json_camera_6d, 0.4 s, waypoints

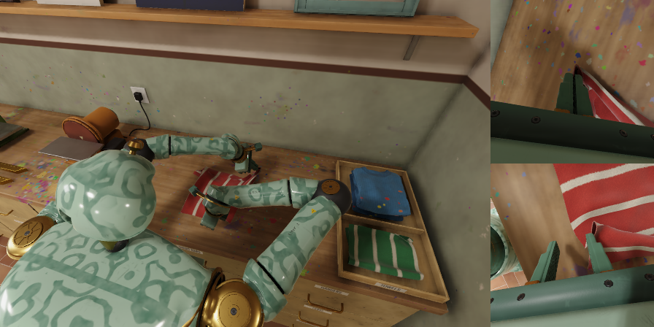R -119 192 809, -22 45 87, 34 -79 50, 40. L 41 15 974, 49 37 79, -7 92 -38, 2. Base. Camera 738, -1 -73 -68
{"right": {"position": [-0.119, 0.192, 0.809], "rotation": [-0.913, -0.408, -0.020, 0.344, -0.794, 0.501], "gripper": 0.040}, "left": {"position": [0.041, 0.015, 0.974], "rotation": [0.867, -0.131, -0.481, -0.073, 0.922, -0.381], "gripper": 0.002}, "base": [0.000, 0.000, 0.000]}

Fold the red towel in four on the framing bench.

{"right": {"position": [-0.080, 0.170, 0.779], "rotation": [-0.941, -0.333, 0.064, 0.300, -0.726, 0.619], "gripper": 0.050}, "left": {"position": [0.041, 0.015, 0.974], "rotation": [0.867, -0.131, -0.481, -0.072, 0.922, -0.381], "gripper": 0.000}, "base": [0.000, 0.000, 0.000]}
